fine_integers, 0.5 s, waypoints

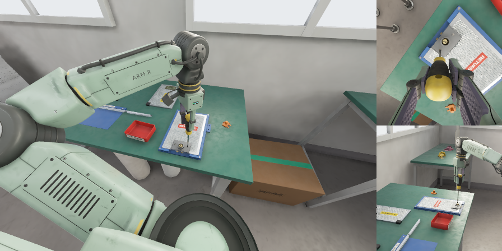R 560 92 189, 0 1 -100, 78 63 0, 31. Base. Head 13 47. Camera 233 18 530, 67 16 -73, 23 -97 0
55960,9217,18907,-13585,-28297,-81,3097,0,0,0,2313,8181

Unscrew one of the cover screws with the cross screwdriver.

56458,9569,18715,3690,-31143,-64,2167,-8,0,0,2323,8181
